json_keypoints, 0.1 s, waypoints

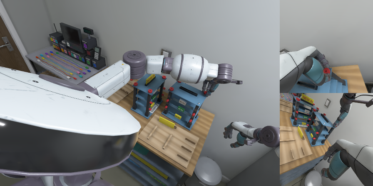R 732 -244 196, 1 0 -100, 67 74 1, 31, tips 22 32 153, 33 84 154, 9 83 154. L 904 12 267, 0 1 -100, -79 -61 -1, 18, tips 22 -38 153, 33 -76 154, 8 -77 154. Base. Camera 68 -180 890, 54 51 -67, 72 -69 5
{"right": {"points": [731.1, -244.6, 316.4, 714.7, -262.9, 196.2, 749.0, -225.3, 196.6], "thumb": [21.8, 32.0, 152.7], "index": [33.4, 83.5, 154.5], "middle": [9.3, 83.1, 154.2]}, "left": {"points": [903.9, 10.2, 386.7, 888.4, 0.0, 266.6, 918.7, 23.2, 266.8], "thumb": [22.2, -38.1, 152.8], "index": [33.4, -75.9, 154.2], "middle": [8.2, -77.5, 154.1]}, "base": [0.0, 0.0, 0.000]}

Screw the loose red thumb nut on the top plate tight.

{"right": {"points": [731.2, -244.4, 316.4, 715.2, -262.5, 196.2, 749.3, -225.1, 196.7], "thumb": [21.7, 32.2, 152.6], "index": [33.4, 83.4, 154.5]}, "left": {"points": [903.8, 13.3, 386.7, 891.7, 14.0, 266.8, 914.8, 11.2, 266.7], "thumb": [22.8, -49.9, 149.9], "index": [32.5, -70.5, 152.3], "middle": [8.2, -71.4, 151.7]}, "base": [-0.2, 0.3, 0.001]}
